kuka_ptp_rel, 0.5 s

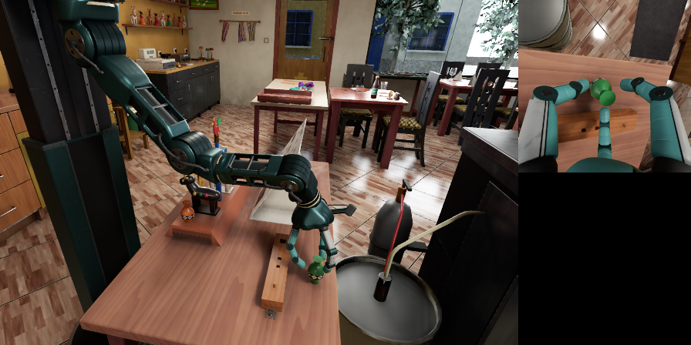R joints -5 41 57 28 -79 93, 662 70 66, 27 -19 -94, -10 -98 17, 55, tips 0 -36 153, 31 18 153, -31 18 153. Torso joints 674. Base. Camera 784 -468 558, -42 79 -44, 88 48 3

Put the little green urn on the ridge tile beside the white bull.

PTP_REL {A1 -0.01, A2 0.28, A3 -5.09, A4 0.56, A5 4.26, A6 -2.32}
